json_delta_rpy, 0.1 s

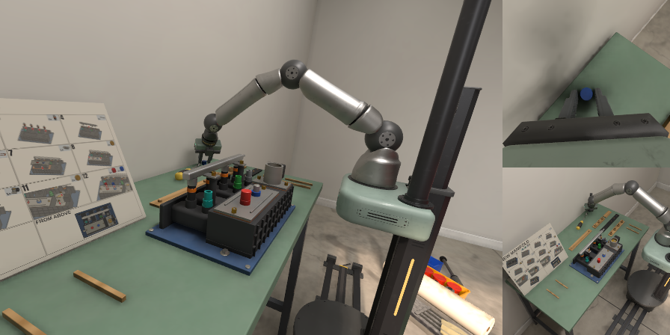R 748 2 17, 36 -35 -86, -71 -71 0, 31. Base. Camera 136 960 311, 35 -90 -26, -91 -39 12

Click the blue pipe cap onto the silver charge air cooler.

{"arm": {"position": {"x": -0.7, "y": -0.6, "z": -0.2}, "grip": 0.00}}
